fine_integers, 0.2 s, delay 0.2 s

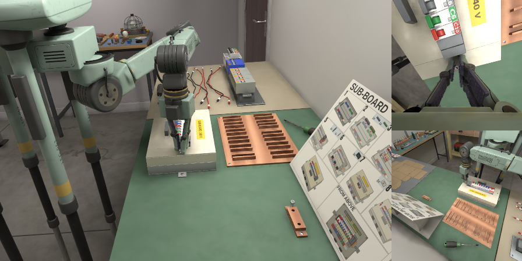R 468 -129 84, -1 0 -100, 96 -29 -1, 9. Base. Camera 521 -891 527, -1 88 -47, 100 -2 -6
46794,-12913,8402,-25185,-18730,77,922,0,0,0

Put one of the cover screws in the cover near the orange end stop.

46961,-13071,8158,-28188,-13771,70,49,-17,-1,0
